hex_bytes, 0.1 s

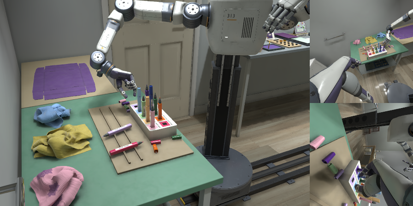R -118 552 1187, 32 71 -62, 89 -1 45, 16, tips 15 25 125, 15 69 126, 7 43 74, -10 40 66, -21 39 59. L 458 203 1066, -14 94 32, 85 -6 53, 96, tips 15 12 123, 21 -106 124, 4 -106 125, -13 -107 122, -28 -104 102. Base. Camera 1456, 0 45 89, 100 0 0

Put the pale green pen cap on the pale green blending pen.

9007EB80B80184D7F3D6A800800800800800800800800800800800800800800800800800800800800800000800800800800800800800800800800800800800800800800800800
